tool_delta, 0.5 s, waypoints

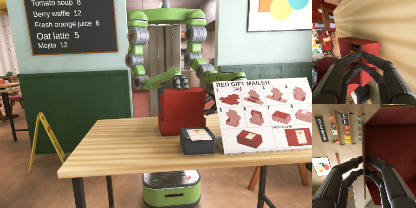R 121 146 941, 8 20 -98, -2 98 20, 0, tips 18 -7 145, 18 5 145, -18 5 146, -18 -7 146. L 236 283 1042, -77 63 -8, 63 78 4, 0, tips 18 3 146, 18 -11 148, -18 -10 148, -18 4 146. Base. Camera 368, -1 22 98, 100 4 0

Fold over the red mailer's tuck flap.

R500538559506500500500t500521489i500469479m500466477r500533479 L502506509498502499500t500498499i500510496m500513496r500498499 B500500500
